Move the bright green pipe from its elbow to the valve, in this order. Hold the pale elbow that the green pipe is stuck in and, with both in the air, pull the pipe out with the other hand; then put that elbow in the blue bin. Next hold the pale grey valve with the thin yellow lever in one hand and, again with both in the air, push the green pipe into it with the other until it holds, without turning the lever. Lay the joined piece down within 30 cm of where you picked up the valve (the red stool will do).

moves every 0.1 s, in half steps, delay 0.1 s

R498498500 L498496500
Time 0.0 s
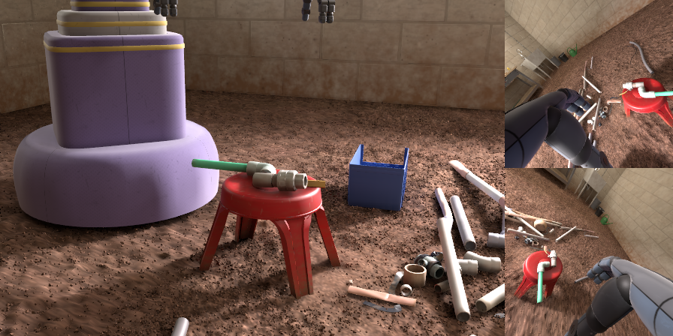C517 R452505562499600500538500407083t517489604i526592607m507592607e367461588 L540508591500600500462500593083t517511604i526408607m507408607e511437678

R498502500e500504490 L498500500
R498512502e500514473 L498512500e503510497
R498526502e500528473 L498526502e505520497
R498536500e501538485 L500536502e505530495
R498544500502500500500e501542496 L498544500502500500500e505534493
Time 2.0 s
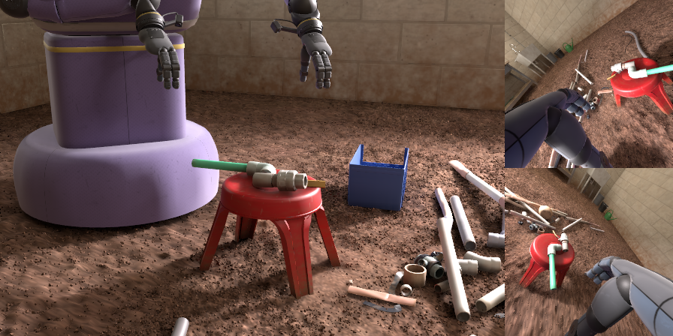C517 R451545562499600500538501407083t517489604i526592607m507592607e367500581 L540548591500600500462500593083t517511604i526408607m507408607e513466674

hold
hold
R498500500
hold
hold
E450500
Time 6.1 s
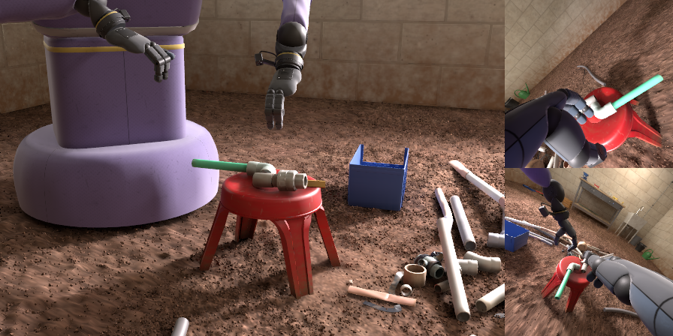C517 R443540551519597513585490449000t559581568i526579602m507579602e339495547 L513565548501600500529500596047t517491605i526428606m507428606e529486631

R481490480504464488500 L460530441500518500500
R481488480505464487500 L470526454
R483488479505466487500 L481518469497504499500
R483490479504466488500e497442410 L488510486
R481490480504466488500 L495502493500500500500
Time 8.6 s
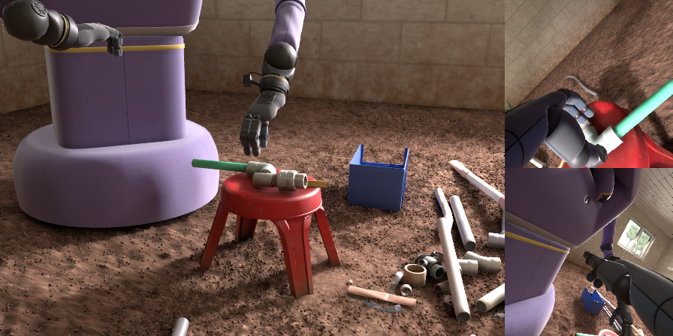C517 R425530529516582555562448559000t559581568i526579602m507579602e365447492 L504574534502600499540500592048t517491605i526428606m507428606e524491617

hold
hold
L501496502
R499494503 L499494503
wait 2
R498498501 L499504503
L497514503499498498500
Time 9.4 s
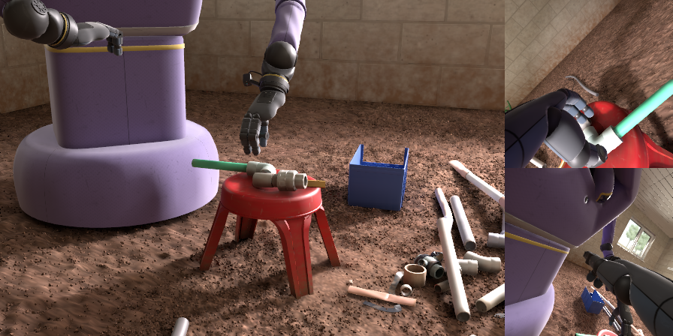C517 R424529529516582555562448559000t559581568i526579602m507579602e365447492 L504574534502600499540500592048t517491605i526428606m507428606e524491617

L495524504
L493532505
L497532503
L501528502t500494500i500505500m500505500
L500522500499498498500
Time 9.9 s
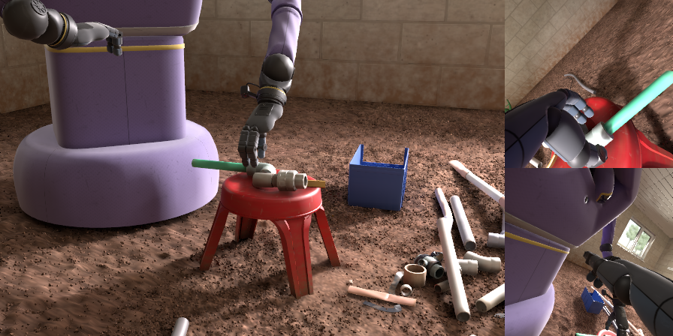C517 R424530529516582555562448559000t559581568i526579602m507579602e365447492 L504582535502600499539500592047t517491605i526428606m507428606e521493613

L498514501t500494500i500505500m500505500
L498506501t500496500i500505500m500505500
Lt500496500i500505500m500505500
Li500505500m500505500
Lt500497500i500505500m500505500
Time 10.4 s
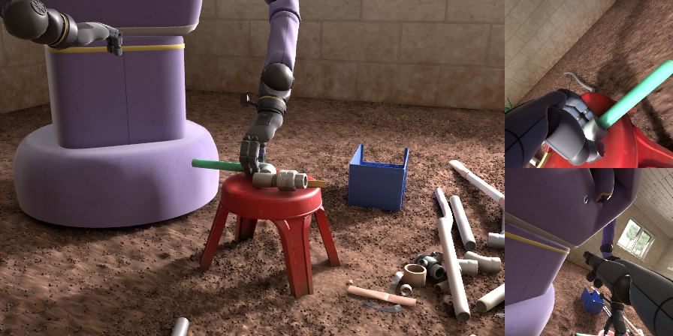C517 R424530529516582555562448559000t559581568i526579602m507579602e365447492 L503586535503600499538500592031t517484605i526437606m507437606e520493612

Lt500497500i500504500m500504500
Lt500501500i500499500m500505500
Lt500495499i500503499m500502499
Lt501481496i500512496m500506498
Lt503469490i500520492m500511497
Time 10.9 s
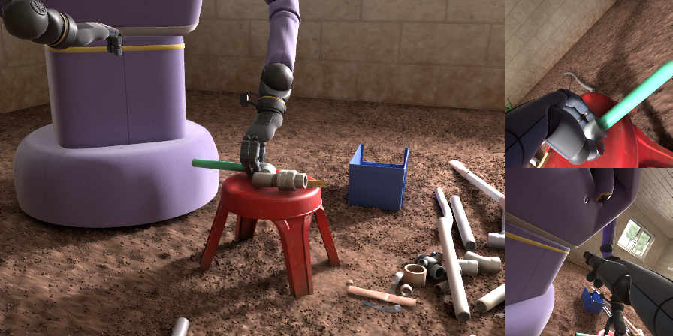C517 R424530529516582555562448559000t559581568i526579602m507579602e365447492 L503586535503600499538500592026t517482605i526440606m507440606e520493612

Lt504466487i500523490m500512496
Lt504466486i500524489m500514495
hold
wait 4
R501498502 L498488501
R503498503e500510504 L498476501
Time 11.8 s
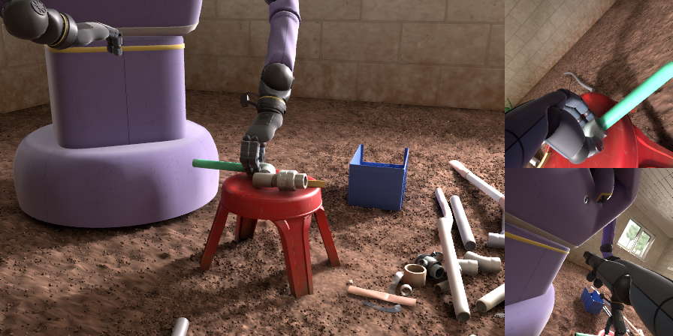C517 R424530529516582555562448559000t559581568i526579602m507579602e365447492 L503585535503600499538500592024t517480605i526441606m507441606e520493612

R506498504e498514505 L497460499499502503500
R506500504e500514504 L493448499497504503500
R509500505e502514504 L482440494495508504500
R509498505e504514505 L471436488492512508500
R509500507e504514505 L460440482488516514500
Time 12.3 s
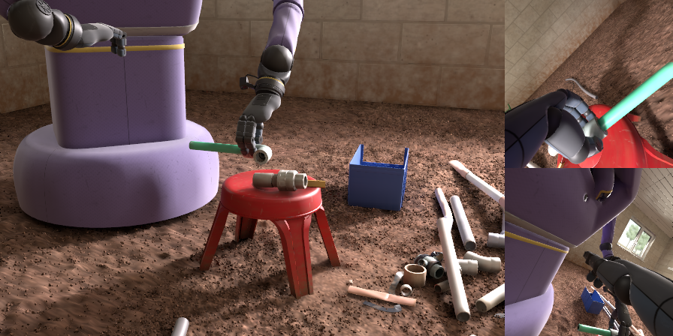C517 R427530530516582555562448559000t559581568i526579602m507579602e364449493 L500571533499600495544505590024t517480605i526441606m507441606e524490617

R511500506e504516505 L450444478483522518500
R511500506e506516504 L444446475482524520500e521488472
R510500504500500500500e506514504 L444446474482524520500e509492470
R511500506e507516506 L441448472482526520500
R511500506e507516506 L440448471482526518500
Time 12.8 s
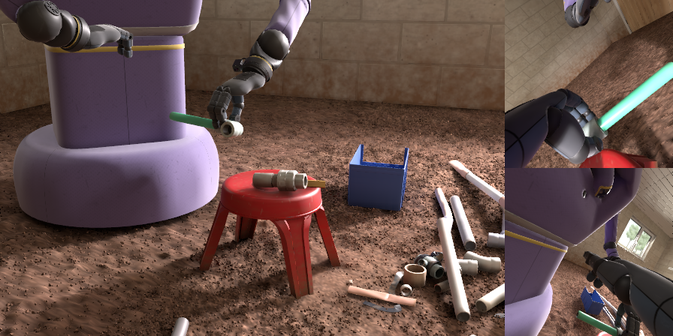C517 R430531532516582556562448559000t559581568i526579602m507579602e365452494 L484557526479596481560528575024t517480605i526441606m507441606e529487612

R514502507e513514505 L438448471482526520500
R520504511e519514505 L439448473482526520500
R530508514500500500500 L441450472482526520500
R537510517 L445454473482524518500
R545512520 L454460478485520515500
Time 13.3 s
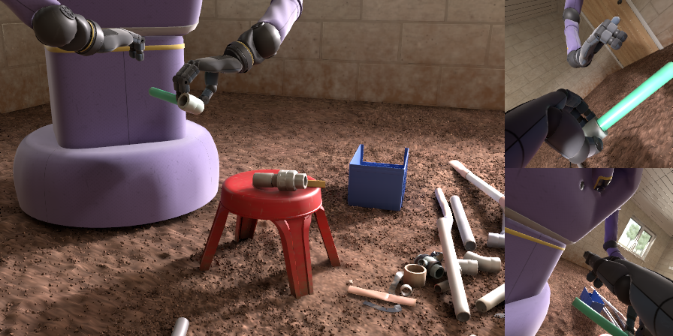C517 R437533535516581556562448559000t559581568i526579602m507579602e370456496 L468544518456586473568551553024t517480605i526441606m507441606e521492605

R550516521 L466470486489514511500
R544514518 L479480491494508507500
R535510516 L490488496497504503500
R522506511 L495492498499502503500
R511502506 L498496501
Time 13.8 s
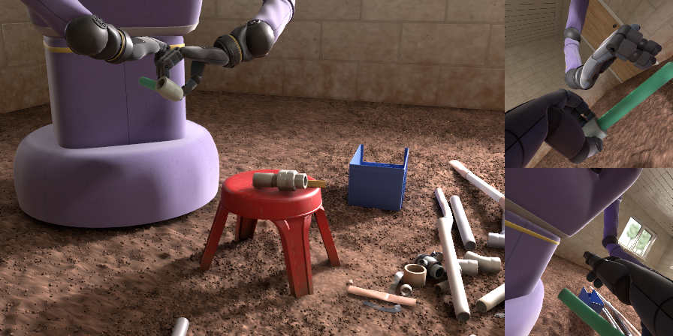C517 R448537539516581556562448559000t559581568i526579602m507579602e380461500 L462539515449581472569558544024t517480605i526441606m507441606e518493602

R503500503
R501498502
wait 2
R498504501
R497512503500502500500
R494522507501504502500e492532518
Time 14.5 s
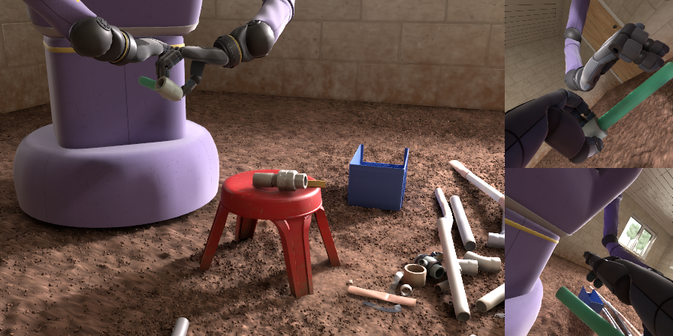C517 R448539539516582556562448559000t559581568i526579602m507579602e380463501 L462540515449581472569558544024t517480605i526441606m507441606e518493602

R492530508503504501500e488542524
R492534508502504499500
R494534507500504500500i500485497m500485497
R497528508
R498522510i500486496m500486496
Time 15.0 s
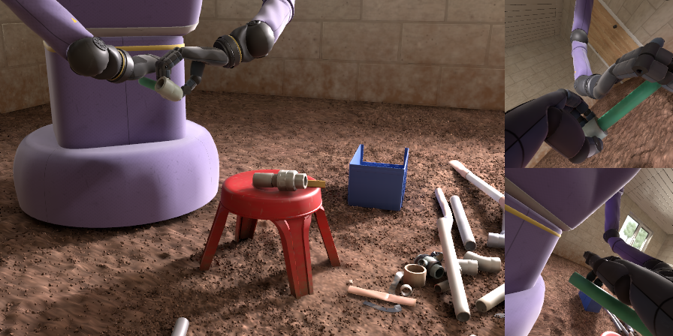C517 R446548541517581556565448556000t559581568i526570601m507570601e379471506 L462540515449581472569558544024t517480605i526441606m507441606e518493602

R499514509i500486495m500486495
R500506506500498500500i500487494m500487494
R502502506i500487493m500487493
R502498506500498500500i500489492m500489492
R502498504500498500500i500489491m500489491
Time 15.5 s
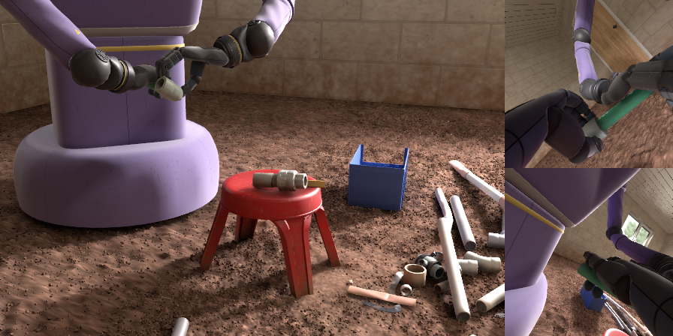C517 R447551543517581556564448556000t559581568i526549592m507549592e381474508 L462540515449581472569558544024t517480605i526441606m507441606e518493602

R502498504500496500500i500488490m500488490
R502498506i500488489m500488489
R504496505500498500500i500494495m500488487
R502496506500498500500i500500499m500500499
R502498504500498500500i500500499m500500499
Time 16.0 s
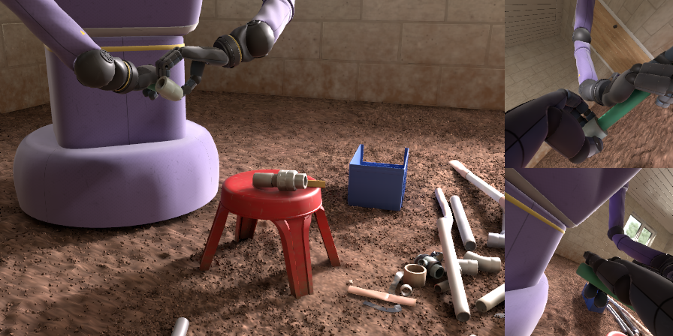C517 R448551544515581557563447558000t559581568i526533578m507533578e383474509 L462539515449581472568558544024t517480605i526441606m507441606e518493602

R502498504500498500500i500499498m500499498e505510511
R502498504500498500500i500499497m500499497e503512512
R502498504500498500500i500499497m500499497e504508509
Ri500498496m500498496
R501496502i500498496m500498496
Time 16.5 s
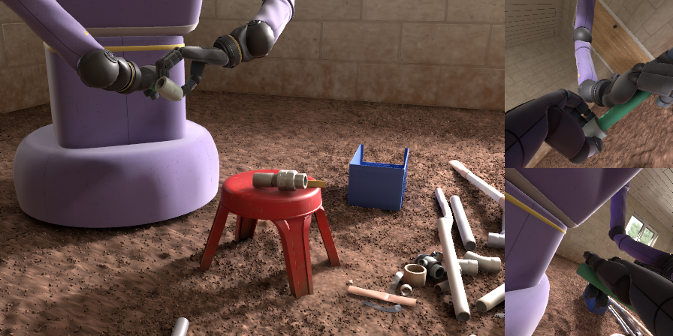C517 R448552545514581557562447559000t559581568i526533577m507533577e383475511 L462540515449581472568558544024t517480605i526441606m507441606e518493602

Ri500498496m500498496
Ri500498496m500498496
hold
Ri500499496m500499496
Ri500499496m500499496
hold
Ri500499496m500499496
hold
hold
Ri500499496m500499496
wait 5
R499496503
L500496500
Ri500499496m500499496 Lt505466486
R497498503 L501496497
hold
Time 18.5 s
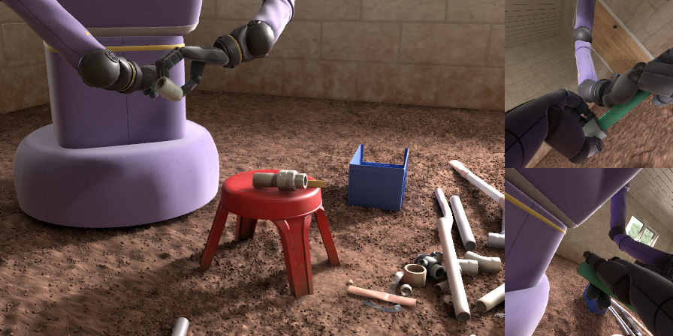C517 R449552545514581557562447559000t559581568i526531571m507531571e383475511 L462540515449581472568558544024t517480605i526441606m507441606e518493602

R498496505 L501496497
R498496505 L503496497499500498500
R496498506i500499496m500499496
Ri500499495m500499495 L503496497
R497498508i500499494m500499494 L505496496
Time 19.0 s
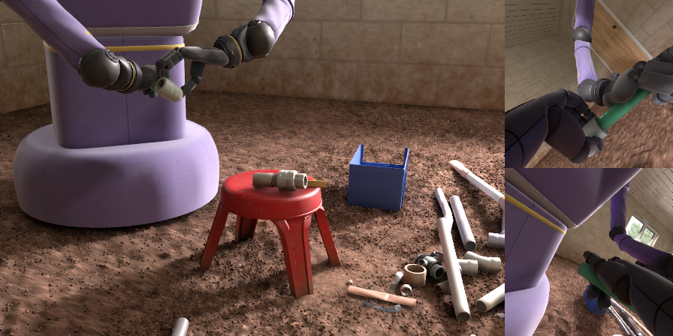C517 R448552545514581558562447559000t559581568i526530571m507530571e383475511 L462540515449582473569558544024t518480605i526441606m507441606e518493601

R497498508i500499493m500499493
Ri500499493m500499493 L504494494
Ri500498491m500499491
hold
R497498508i500499491m500499491
hold
Ri500499491m500499491
R495498509
L506496493
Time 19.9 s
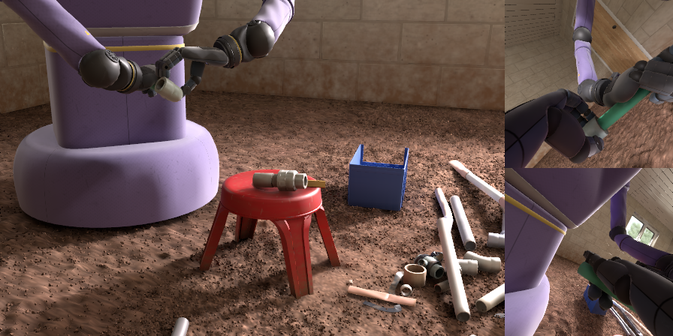C517 R448551545514580558562447558000t560582567i526529568m507529567e383475510 L462540515449582473569558544024t519480605i526441606m507441606e518493601

R496498510
R494498511 L507494491
R495500513 L509494490
R495500513i500499491m500499491 L510494487
R493500516 L510494487t502466486
R492500516 L511494485
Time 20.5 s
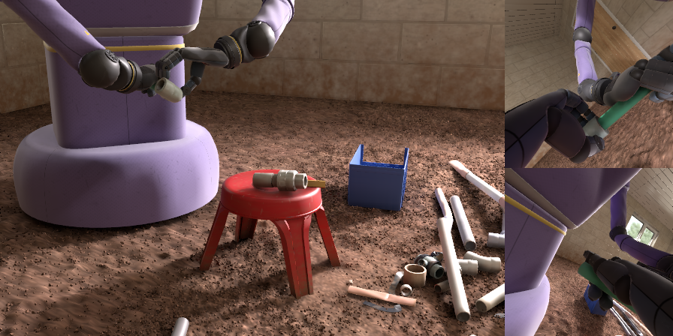C517 R448551545513580558562447558000t560582567i526528567m507528567e383475510 L462540514448582474569558543024t519480605i526441606m507441606e517493600

R492500516 L511494485
R491500519 L513492484
Ri500499491m500499491 L515492483
R491500521 L514494481
R491500521 L514494481
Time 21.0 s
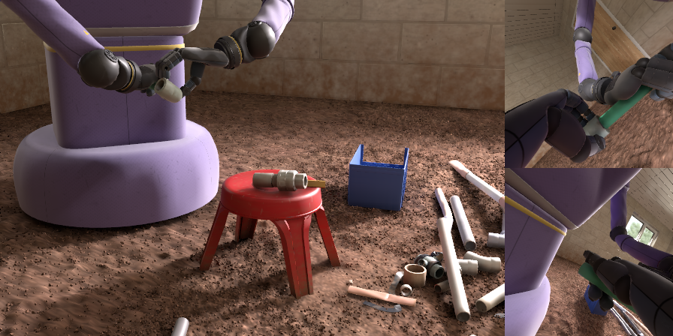C517 R448551546513580559562447558000t560582567i526528566m507528566e383475510 L462540514448581474569558543024t521481606i526441606m507441606e517493600

R489502522 L516492481
R492502516i500500491m500500491 L512494486
R493500516t498500501i500500491m500500491 L510494487
R495500513i500500491m500500491 L509494490
R493500516 L510492487
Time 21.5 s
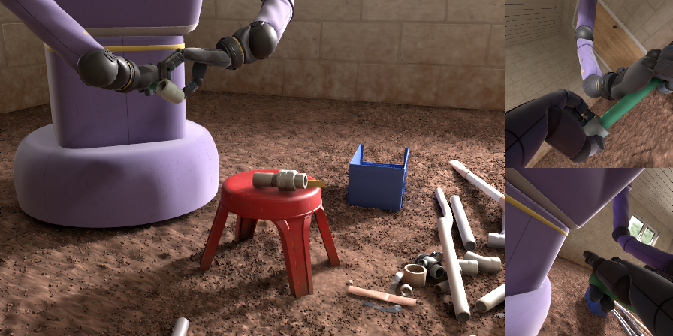C517 R447551548513580558562447558000t559582567i526526564m507526564e381475510 L463540512449582473569558544024t521481605i526441606m507441606e517493598

Ri500500491m500500491
R492498516 L512494486
hold
hold
hold
R492500518
